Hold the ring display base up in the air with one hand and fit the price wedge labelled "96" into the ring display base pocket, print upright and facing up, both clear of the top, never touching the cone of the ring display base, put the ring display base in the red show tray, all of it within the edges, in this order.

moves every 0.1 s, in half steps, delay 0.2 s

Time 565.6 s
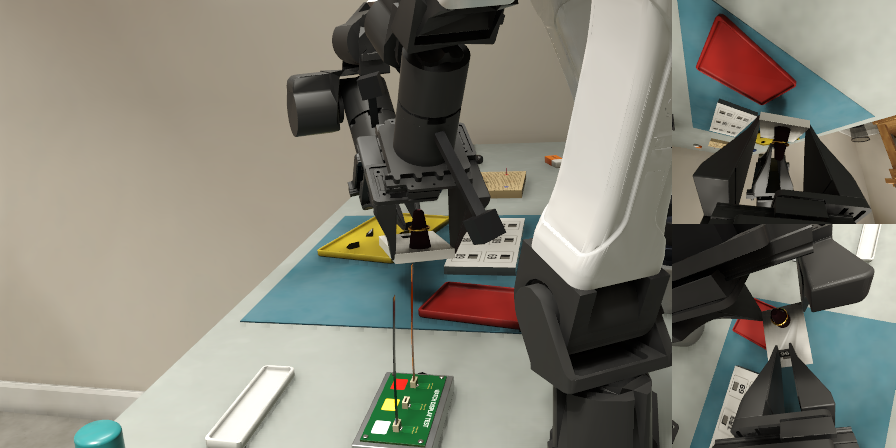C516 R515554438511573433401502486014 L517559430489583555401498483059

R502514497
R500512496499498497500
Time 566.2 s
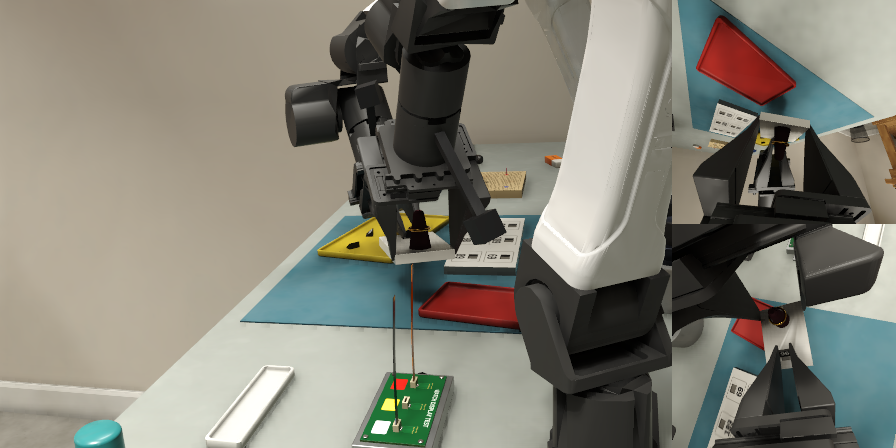C516 R515556437512572432401503486014 L517559430489583554402498483059

R492510502501500503500
R494510506500502507500
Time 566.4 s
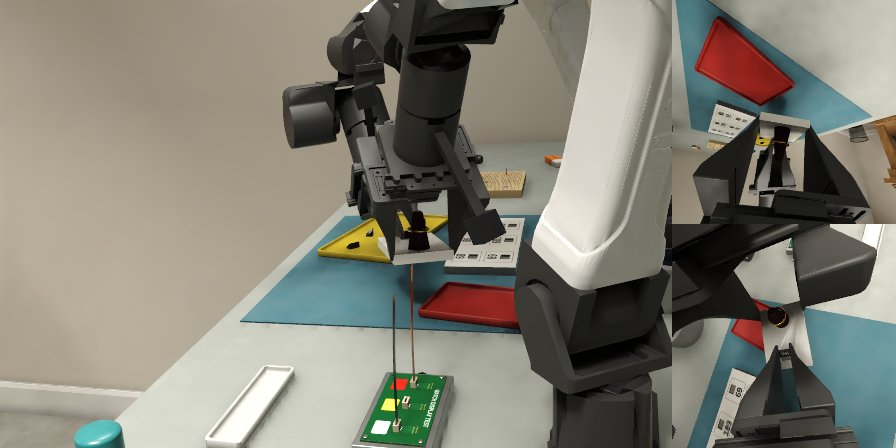C516 R514556437513572432401504486014 L517559430488583554402498482059

R497510510501502510500
R498512515502504513500
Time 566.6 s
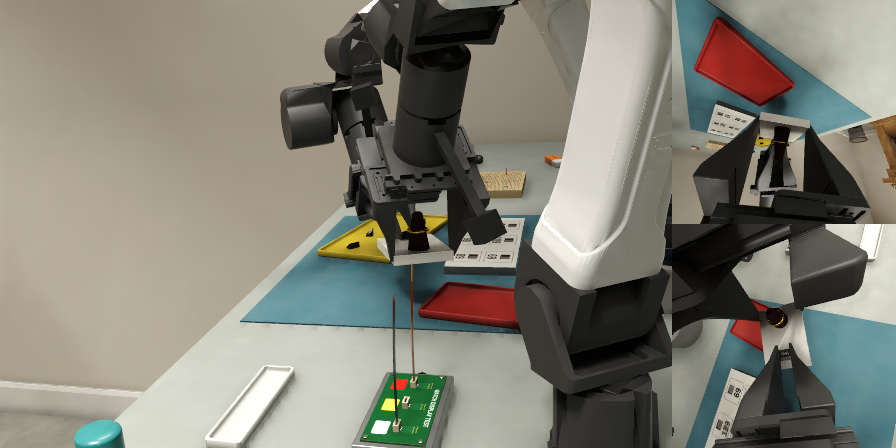C516 R514556437512572432401503485014 L517559430488583554402498482059

R499512518502504513500
R501512514503504511500
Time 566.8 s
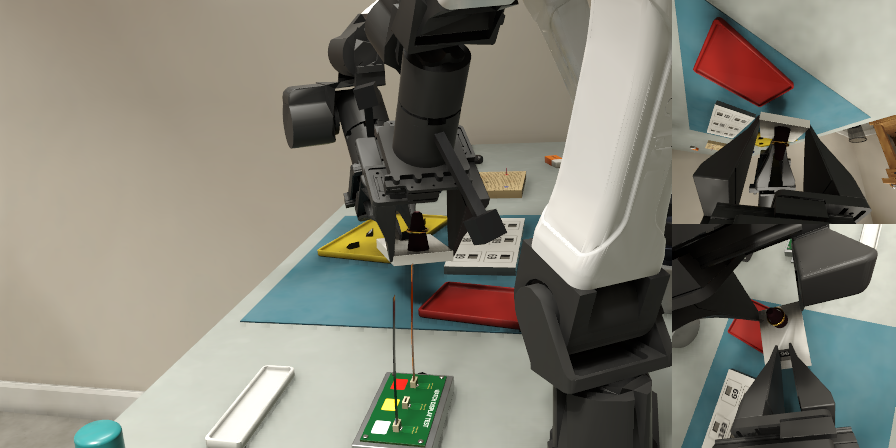C516 R514556438510572431401500485014 L517559430488584554402497482059

R503512511503504506500
R504512509504504505500
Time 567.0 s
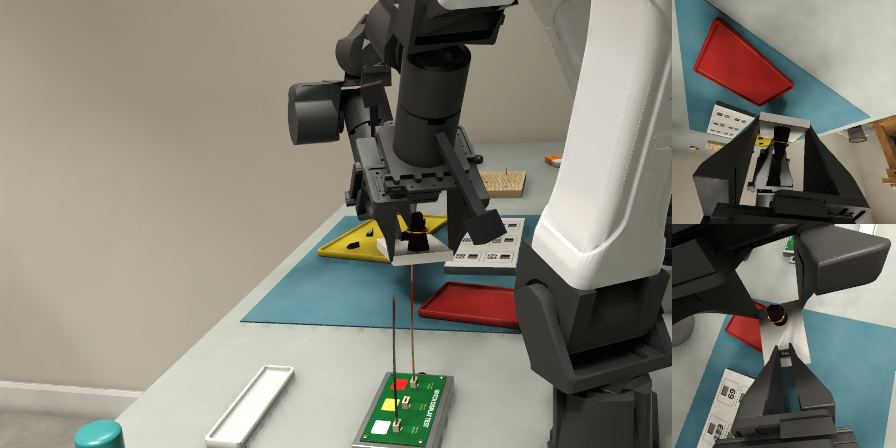C516 R514556439505571430401494486014 L517559430488583554402497482059

hold
R501512510
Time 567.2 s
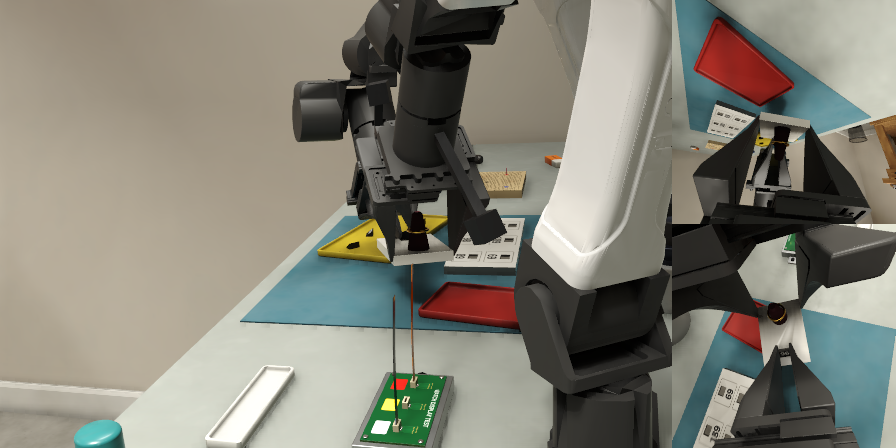C516 R514556439503571429401491487014 L517559430488583554402498482059

hold
hold
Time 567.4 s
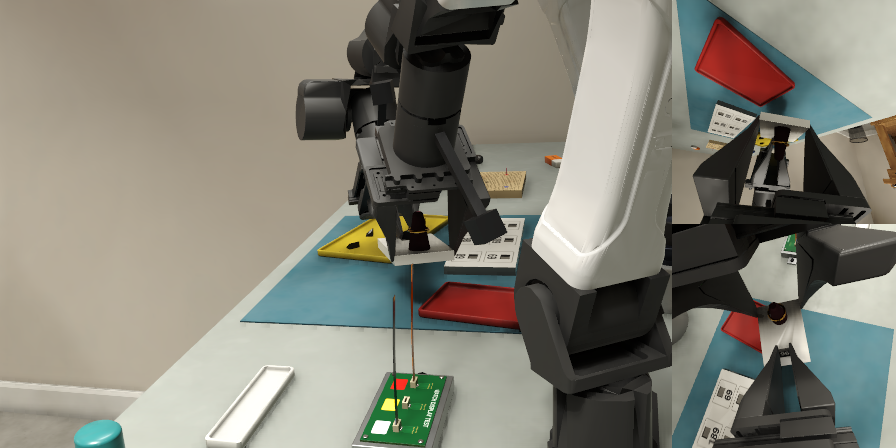C516 R514556439502571429401490487014 L517559430488583554402498482059

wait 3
R500510507507502500503
R500510504507500500506
R499508506
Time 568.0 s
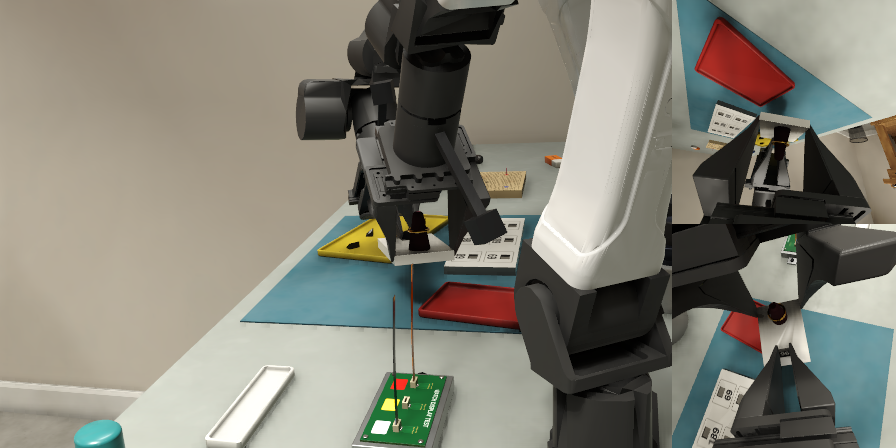C516 R514556439502571429401490487014 L517559430489583554402498482059

R497506505504502500504
R497504501
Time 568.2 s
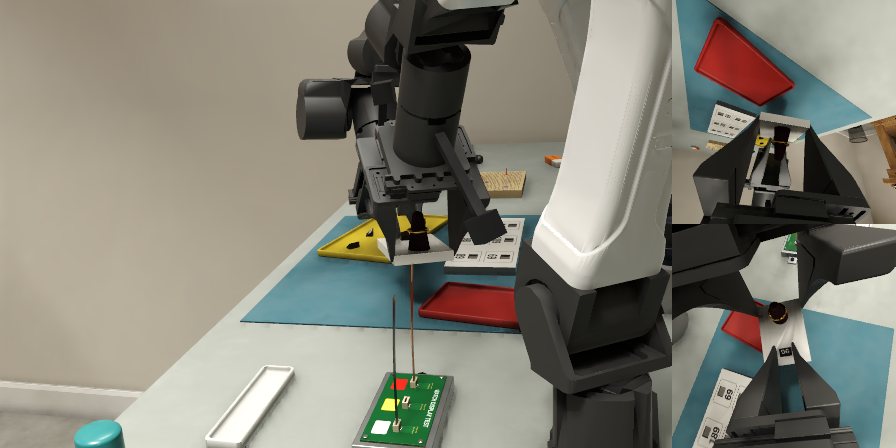C516 R515556439503571430401490486020 L517559430488583554402498482059

R495502504
R497498510
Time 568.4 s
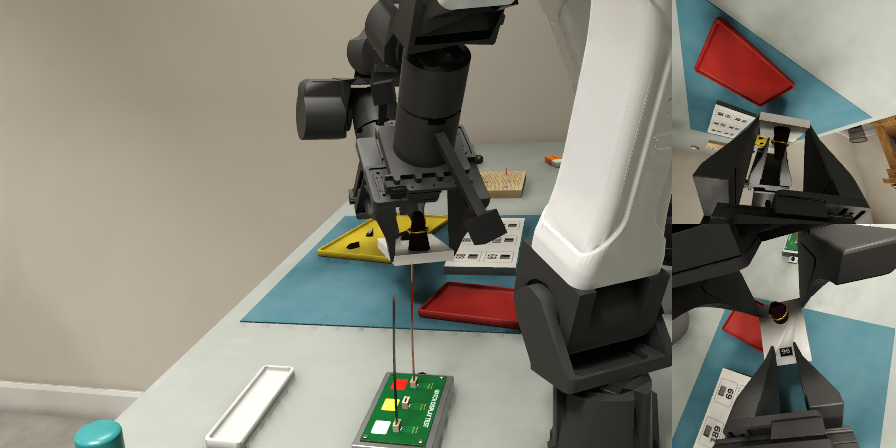C516 R515556438503571430401491486024 L517559430488583554402498482059

R497492512504500500506
R494484518
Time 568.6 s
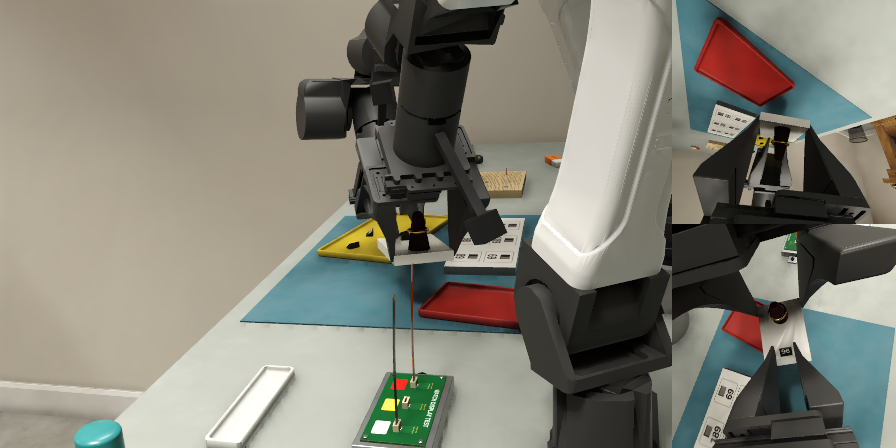C516 R514556439503571430401491487024 L517559430488583554402498482059

R490478522
R493482519
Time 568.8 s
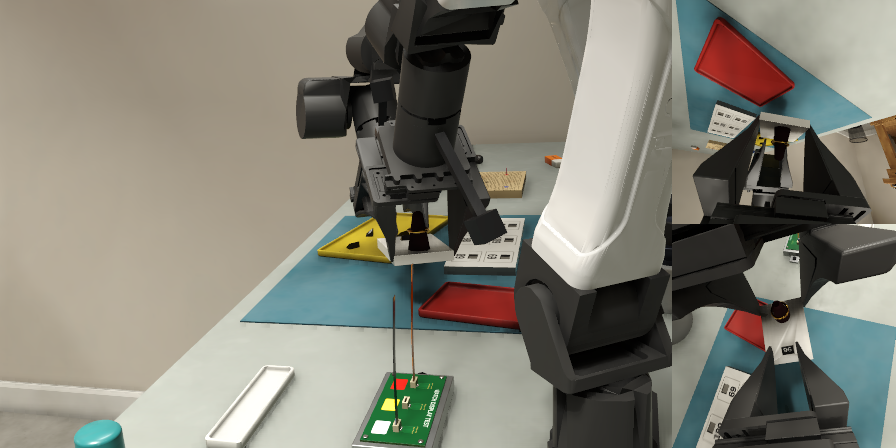C516 R515555440504571430401492486030 L517559430488583554402498482059

R495486513
R498492508
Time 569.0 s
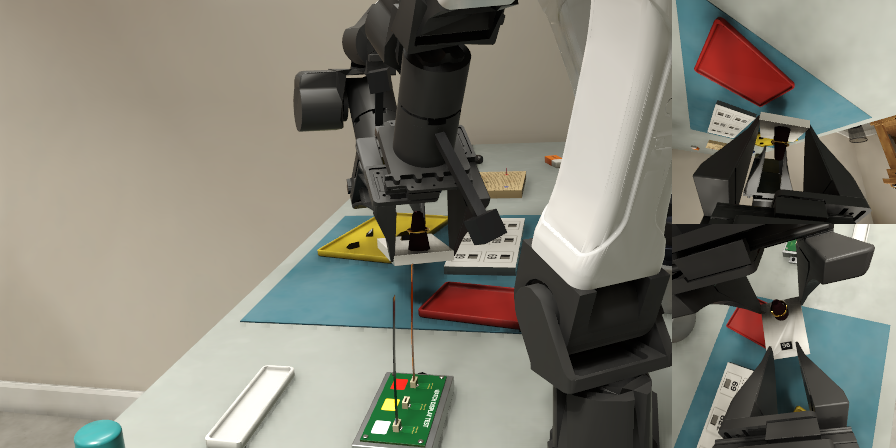C516 R514553442503572430401492487030 L517559430488583554402498482059

R497496505502500504503
hold
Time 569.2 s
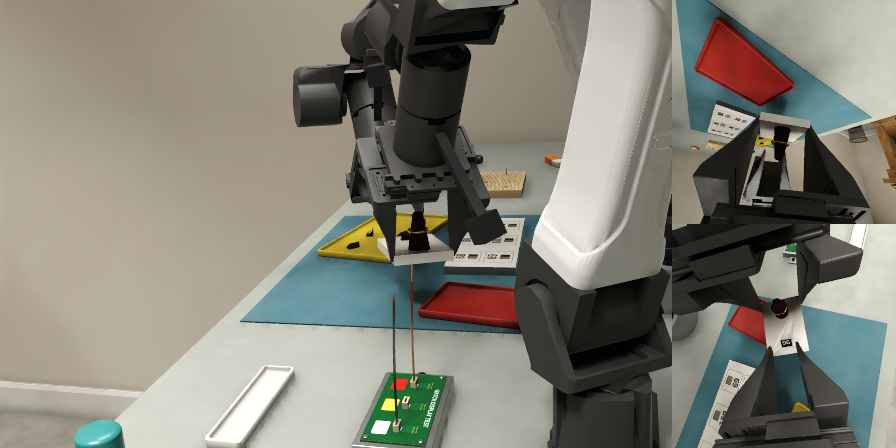C516 R514552442504572430401492487030 L517559430488583554402498482059

hold
hold
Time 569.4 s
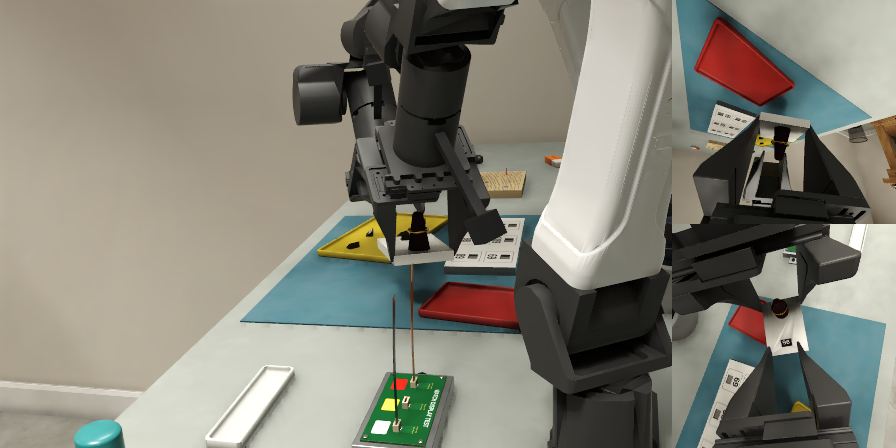C516 R514551443503572430401491486033 L517559430488583554402498482059

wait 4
R496498514502500501503 L508494510506492501500
R495498525502500501508 L516496505506484501500
R492496533 L524502498504474500500
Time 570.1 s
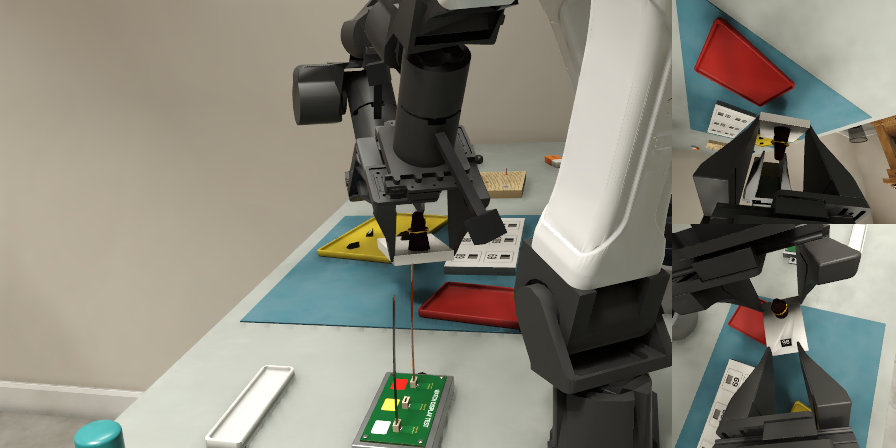C516 R514552443503572430401491486033 L517559430488583554402498482059

R491498539502500501506 L529506494504464500500
R492498542 L535508493504460500500
